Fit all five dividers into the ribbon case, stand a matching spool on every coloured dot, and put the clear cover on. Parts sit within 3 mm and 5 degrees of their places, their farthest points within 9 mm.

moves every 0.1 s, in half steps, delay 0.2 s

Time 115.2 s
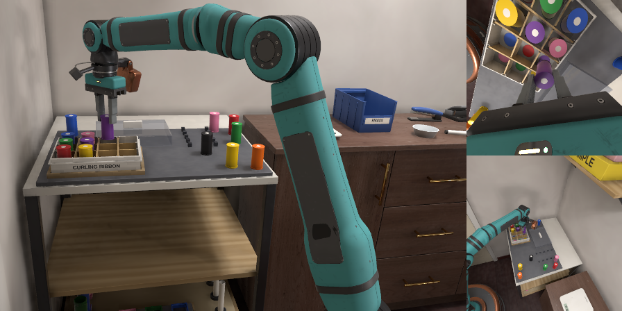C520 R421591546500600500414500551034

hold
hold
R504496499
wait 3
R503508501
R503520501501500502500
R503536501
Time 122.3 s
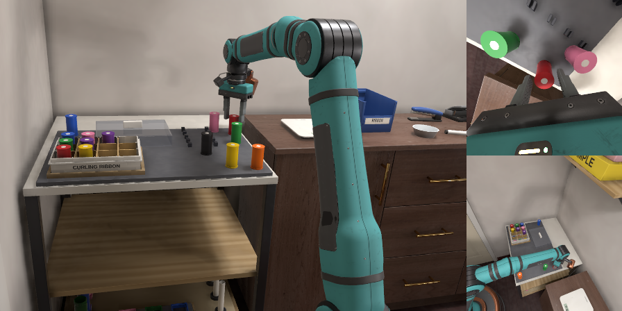C520 R512605615500600500414500551050

R499498498500500500478
hold
hold
hold
R501494497
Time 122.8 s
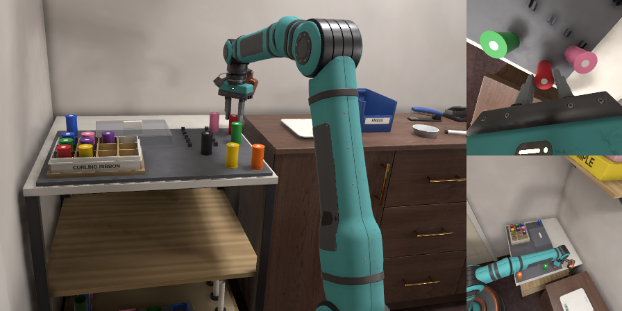C520 R512605615500600500414500551034

R499476496
R495454493
R482430481
R465418463
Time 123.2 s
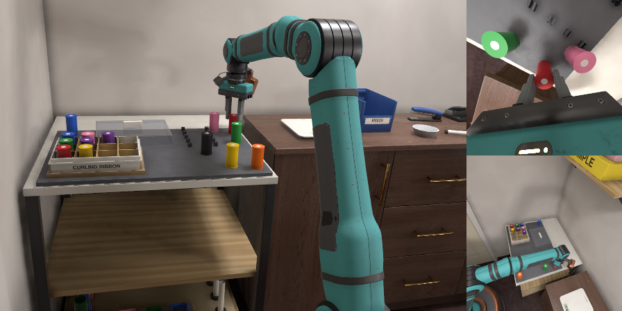C520 R512603615500600500414500551034

R440420441
R421432421
R407450406
R400466401
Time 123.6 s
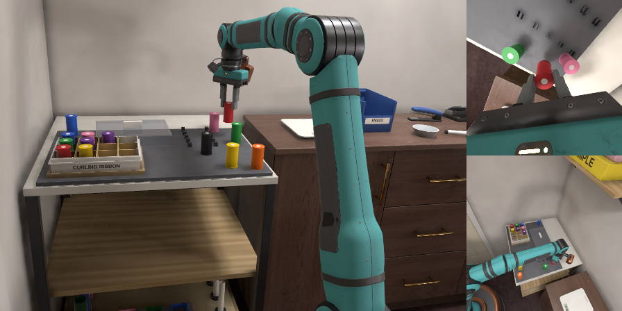C520 R505591609500600500414500551034

R398480398
R397488396
R397492396
R397496396
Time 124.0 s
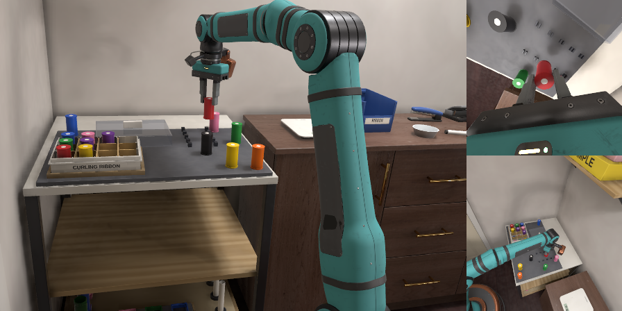C520 R489586593500600500414500551034

R397498396
R397498396
R397498396
R397498396
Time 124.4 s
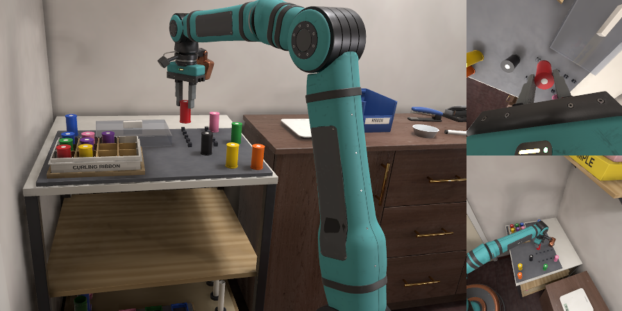C520 R471585576500600500414500551034

R397496396
R397496396
R398496398
R398498398
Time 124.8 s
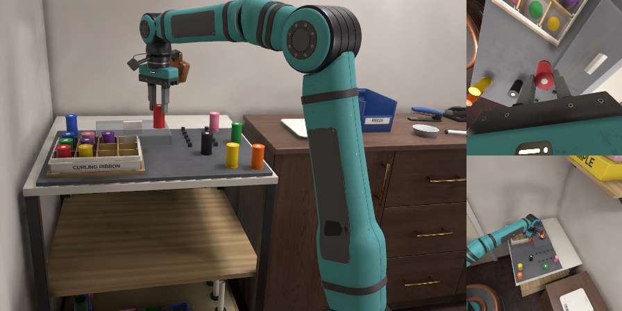C520 R453585560500600500414500551034

R402498403
R408502408
R421510421
R439520435
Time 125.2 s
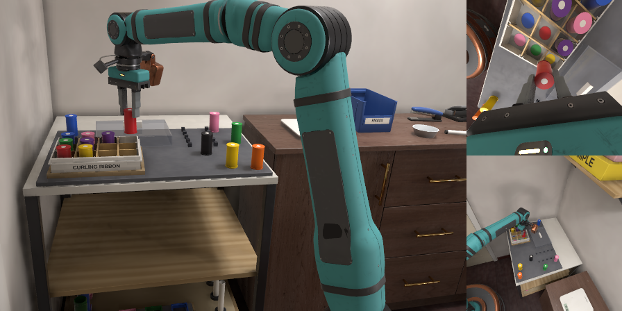C520 R436585543500600500414500551034

R461526457
R479526476
R492518488
hold
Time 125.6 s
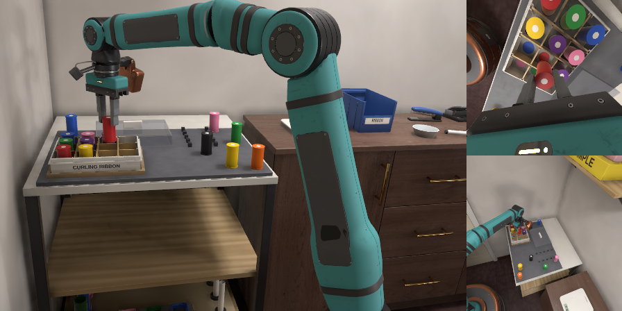C520 R425589534500600500414500551034

hold
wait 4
R506496501
hold
hold
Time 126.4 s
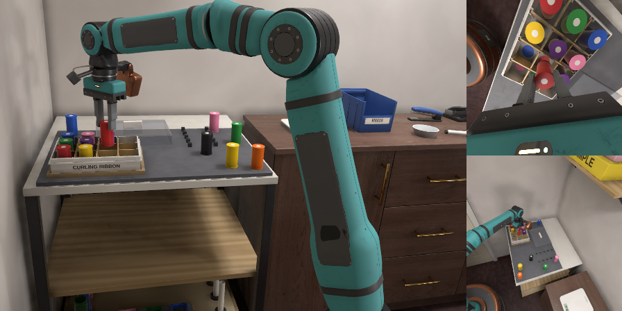C520 R425591533500600500414500551034

hold
hold
R502508499
R502520499
R502536499
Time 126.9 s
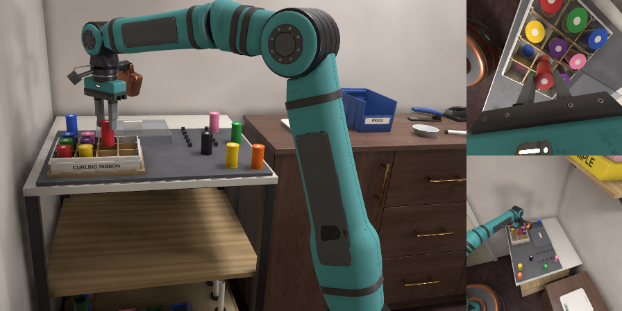C520 R425591533500600500414500551034

R502544499
R502548499
R502544499
R502534499
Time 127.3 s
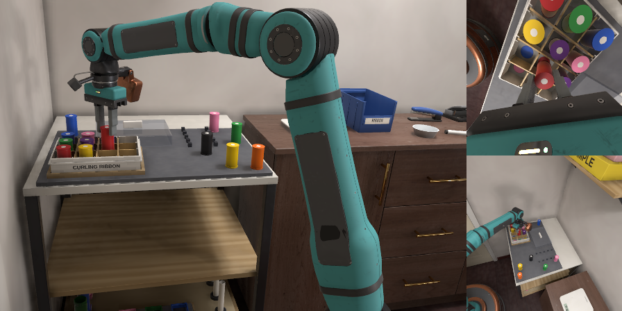C520 R425596533500600500414500551034

R504524499
R503512501
hold
hold
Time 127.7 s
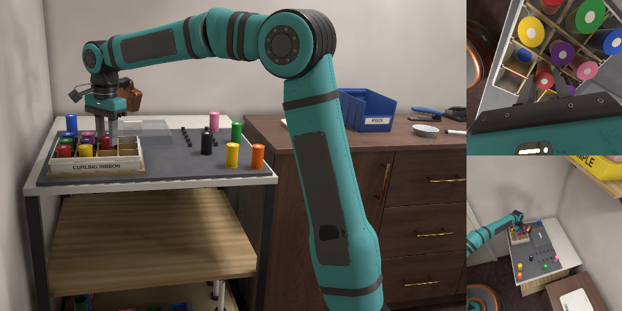C520 R425603533500600500414500551034

hold
hold
R502498499500500500516
hold
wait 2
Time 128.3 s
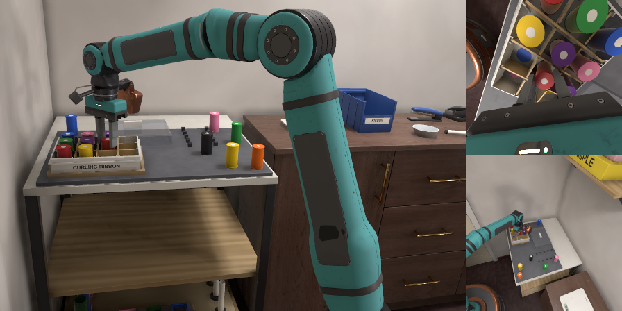C520 R425604533500600500414500551037

R503494498
R503478498
R503458501
R501432502
R496416508
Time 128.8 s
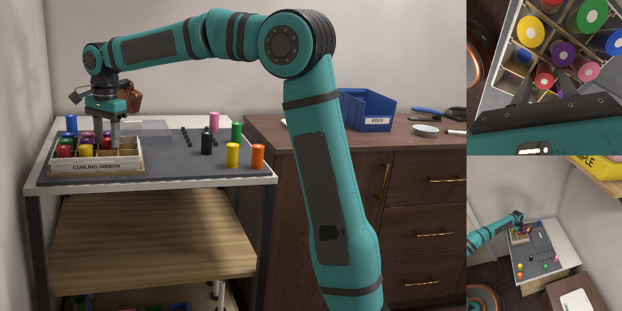C520 R425603533500600500414500551050

R474424533500496500500
R448444562500490500500
R429474587500484500500
R420494599500480500500
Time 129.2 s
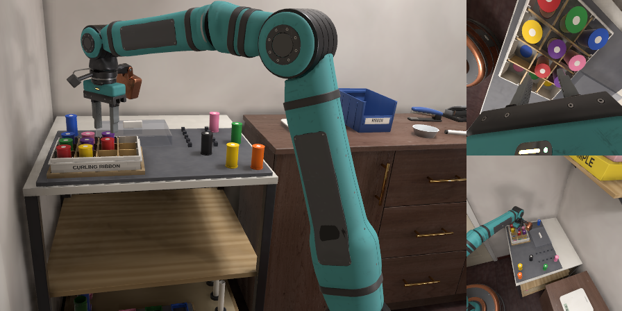C520 R424591534500600500414500551050

R418502603500476500500
R416506604500474500500
R416508604500474500500
R416508604501474502500
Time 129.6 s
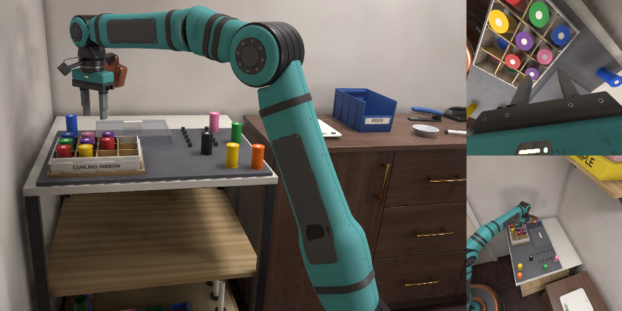C520 R413589547500600500410500543050

R416508604501474502500
R416508604501476502500
R421510598500478500500
R427514589500482500500
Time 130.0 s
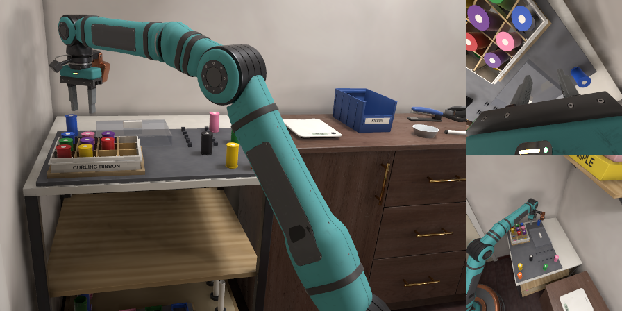C520 R397590567500600500404500527050

R442520571500486500500
R455526555
R473528535
R485526520
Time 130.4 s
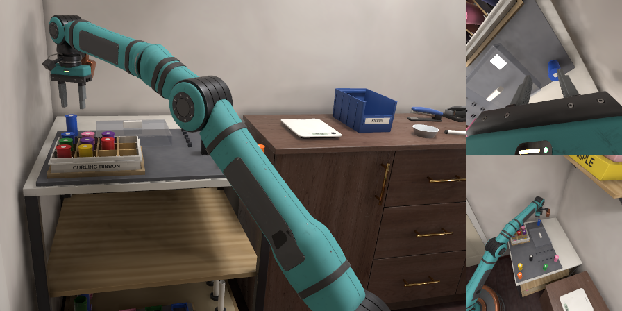C520 R384592582501600500401501516050

R496516508
hold
R503502501
hold
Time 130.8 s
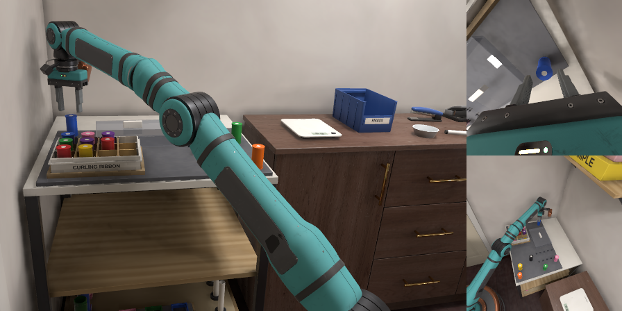C520 R381597587501600500401501515050

hold
hold
R503506498
R503518498499500503500
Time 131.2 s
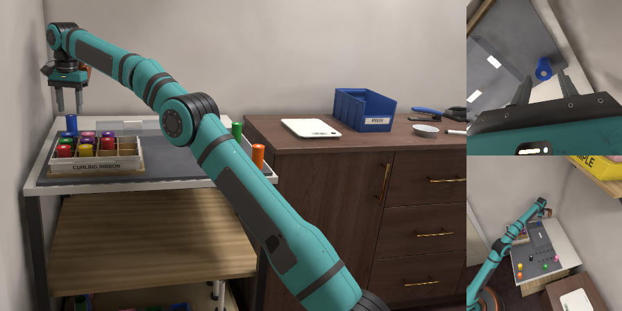C520 R381598588501600500401501515050

R503528498
R504530499
R504526499
R504520499
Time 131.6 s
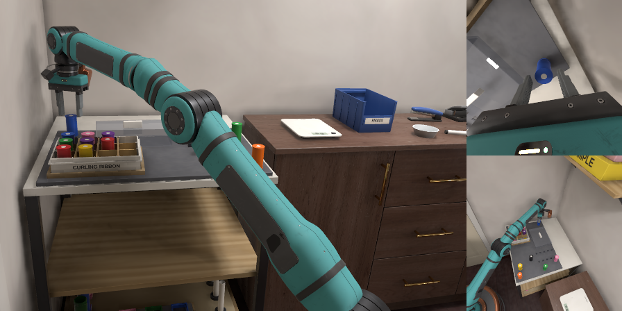C520 R381601587500600500401500515050

hold
hold
hold
hold
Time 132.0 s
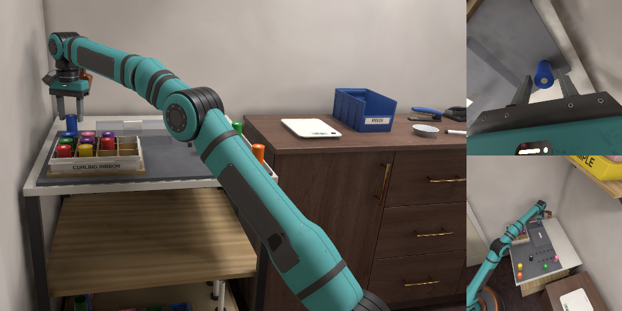C520 R381605587500600500401500515050

R503496498500500500478
hold
hold
hold
R502486499
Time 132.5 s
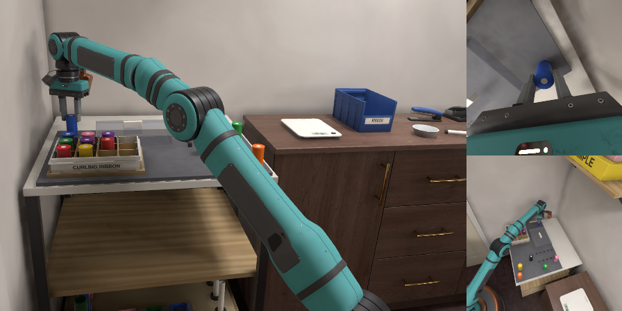C520 R381605587500600500401500515034

R503468498
R509446489
R520428476500502500500
R534418455500506500500
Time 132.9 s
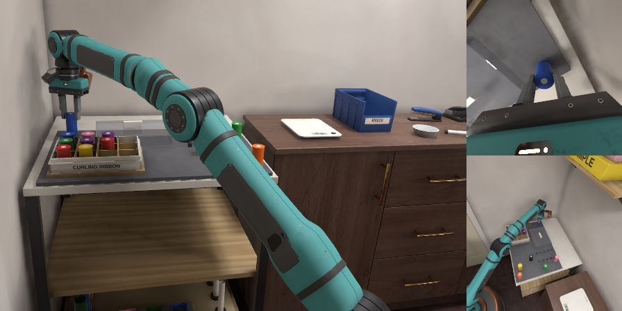C520 R381602587500600500401500515034

R553422432500512500500
R567432413500516500500
R576448399500518500500
R579462392500520500500
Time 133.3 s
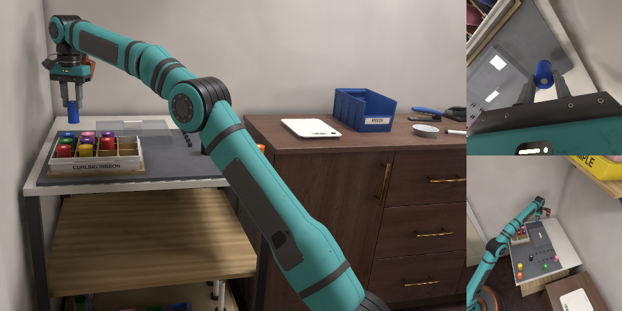C520 R386590580500600500402500519034

R582474390500520500500
R584482389500520500500
R585488391500520500500
R584490389500520500500
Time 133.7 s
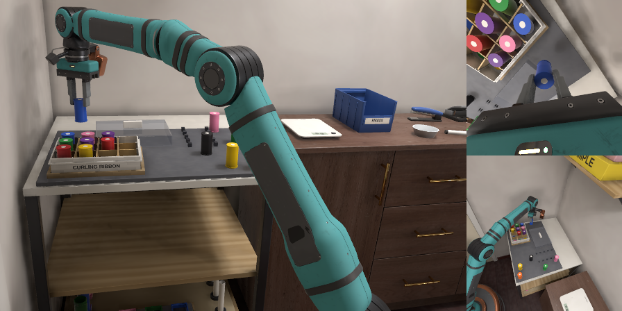C520 R398585562500600500405500530034

R584490389500520500500
R584490389500520500500
R584490389500520500500
R579494392500518500500
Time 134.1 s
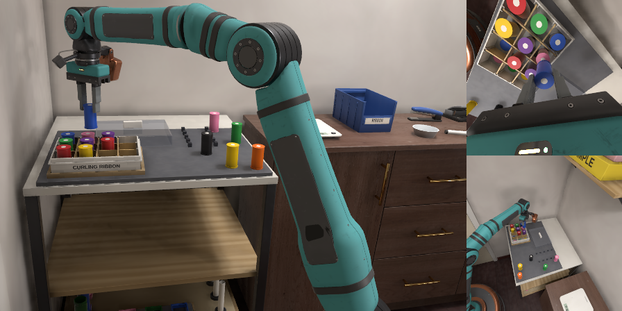C520 R412583543500600500409499541034

R576500399499514498500
R563514418499510498500
R545532442
R527540465
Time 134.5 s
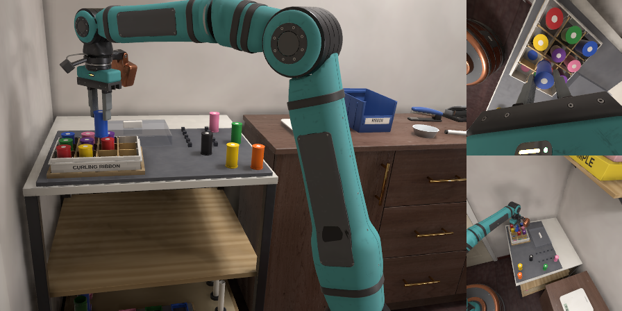C520 R424583526500600500413499550034

R513540484
R507526493
hold
R504504499
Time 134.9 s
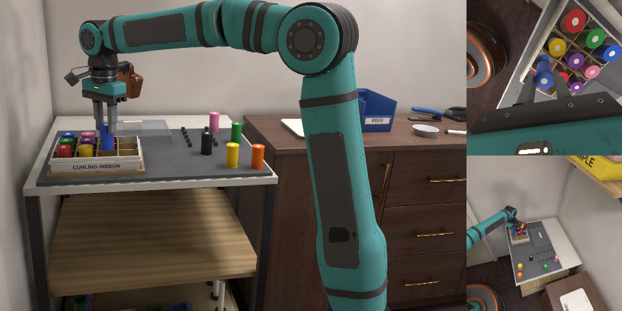C520 R428589520500600500414500551034

hold
hold
hold
R502508499
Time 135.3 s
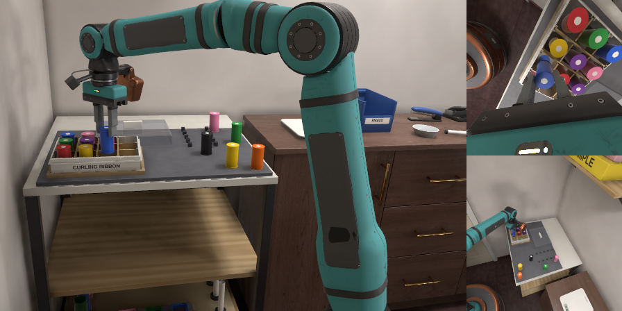C520 R428591520500600500414500551034

R502520499
R502534499
R502542499
R502546499
R502544499
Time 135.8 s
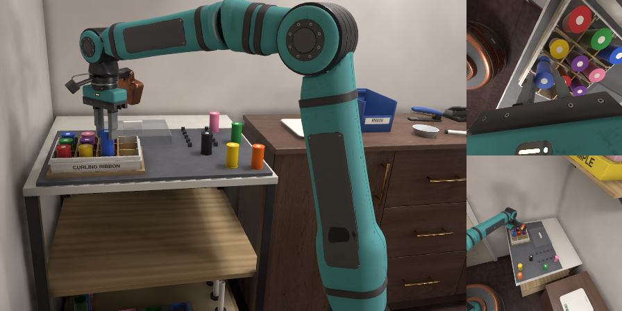C520 R428594520500600500414500551034

R503534501
R503524501
hold
hold
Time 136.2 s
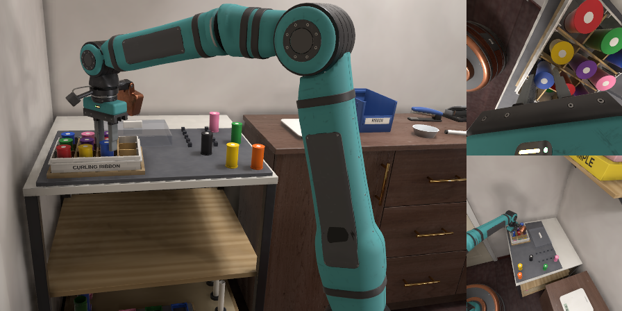C520 R428602520500600500414500551034

hold
hold
R502498499500500500516
hold
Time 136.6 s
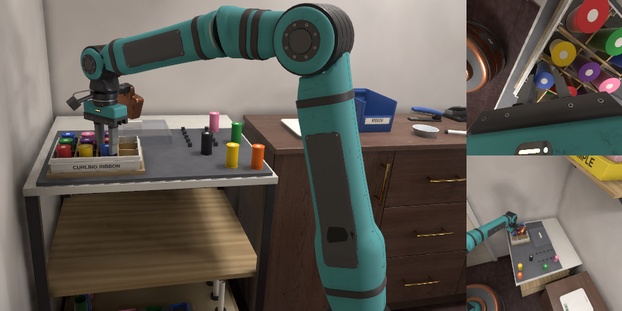C520 R428604520500600500414500551034

hold
hold
R504486499
R504468499
R507444500
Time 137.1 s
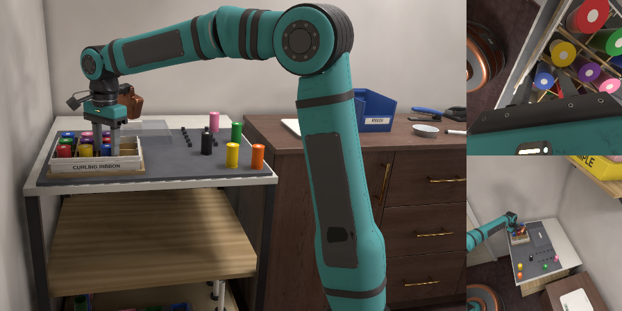C520 R428604520500600500414500551050

R514424503
R540424509
R578442519
R610468526
